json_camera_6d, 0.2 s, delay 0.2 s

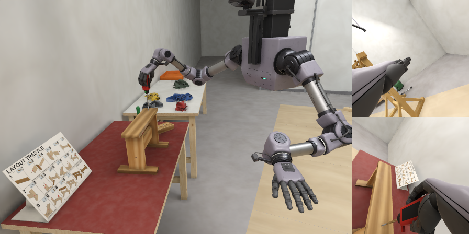R -186 -214 1618, -10 92 39, -71 20 -67, 31, tips -7 19 121, 22 61 123, 5 70 124, -13 77 122, -32 65 110. L 331 276 744, 0 99 -13, 12 13 98, 29, tips 55 -104 74, 30 -143 97, 5 -153 102, -20 -145 97, -44 -122 85. Base. Camera 801, -6 -94 -34
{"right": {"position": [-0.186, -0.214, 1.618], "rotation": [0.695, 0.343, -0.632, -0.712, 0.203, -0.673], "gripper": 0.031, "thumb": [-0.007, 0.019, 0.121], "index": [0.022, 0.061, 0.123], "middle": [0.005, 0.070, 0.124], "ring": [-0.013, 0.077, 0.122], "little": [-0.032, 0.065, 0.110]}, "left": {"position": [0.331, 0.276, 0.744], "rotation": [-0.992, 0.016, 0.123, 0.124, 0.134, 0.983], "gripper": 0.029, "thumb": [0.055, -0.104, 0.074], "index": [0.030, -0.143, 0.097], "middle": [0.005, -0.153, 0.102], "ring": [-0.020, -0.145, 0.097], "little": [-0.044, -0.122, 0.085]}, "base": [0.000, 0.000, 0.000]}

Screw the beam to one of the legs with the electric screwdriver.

{"right": {"position": [-0.186, -0.213, 1.620], "rotation": [0.695, 0.345, -0.631, -0.712, 0.203, -0.673], "gripper": 0.016, "thumb": [0.011, 0.067, 0.105], "index": [0.020, 0.039, 0.112], "middle": [0.006, 0.055, 0.119], "ring": [-0.010, 0.069, 0.120], "little": [-0.025, 0.067, 0.109]}, "left": {"position": [0.331, 0.275, 0.744], "rotation": [-0.992, 0.016, 0.123, 0.124, 0.134, 0.983], "gripper": 0.029, "thumb": [0.055, -0.104, 0.074], "index": [0.030, -0.143, 0.097], "middle": [0.005, -0.153, 0.102], "ring": [-0.020, -0.145, 0.097], "little": [-0.044, -0.122, 0.085]}, "base": [0.000, 0.000, 0.000]}
